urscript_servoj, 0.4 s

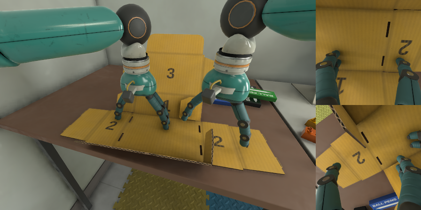R joints 74 32 -68 86 71 -87 4, 472 -57 815, 0 0 -100, 47 88 0, 126, tips 0 -75 145, 12 74 147, -12 75 146. L joints 60 37 -52 89 61 -93 -35, 479 135 796, 0 -1 -100, -1 100 -1, 126, tips 0 75 145, 12 -74 147, -12 -74 147. Torso joints 477. Base. Head 13 34. Camera 193 20 1050, 81 19 -56, 23 -97 0
servoj([1.2946, 0.5643, -1.1846, 1.4930, 1.2399, -1.5120, 0.0761]) # right
rq_move(0) # right
set_thumb([0.000, -0.075, 0.145]) # right
set_index([0.012, 0.074, 0.147]) # right
set_middle([-0.012, 0.075, 0.146]) # right
servoj([1.0432, 0.6417, -0.9010, 1.5452, 1.0626, -1.6278, -0.6080]) # left
rq_move(0) # left
set_thumb([0.000, 0.075, 0.145]) # left
set_index([0.012, -0.074, 0.147]) # left
set_middle([-0.012, -0.074, 0.147]) # left
set_torso([0.477])
set_base([0.000, 0.000, 0.0000])
set_head([0.2276, 0.5921])

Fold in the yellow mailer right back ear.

servoj([1.3008, 0.6281, -1.1972, 1.5668, 1.2651, -1.5234, 0.0950]) # right
rq_move(5) # right
set_thumb([0.000, -0.069, 0.147]) # right
set_index([0.012, 0.070, 0.148]) # right
set_middle([-0.012, 0.070, 0.147]) # right
servoj([1.0362, 0.6352, -0.9119, 1.5301, 1.0523, -1.6140, -0.6165]) # left
rq_move(18) # left
set_thumb([0.000, 0.066, 0.149]) # left
set_index([0.012, -0.066, 0.149]) # left
set_middle([-0.012, -0.070, 0.148]) # left
set_torso([0.476])
set_base([0.000, 0.000, -0.0002])
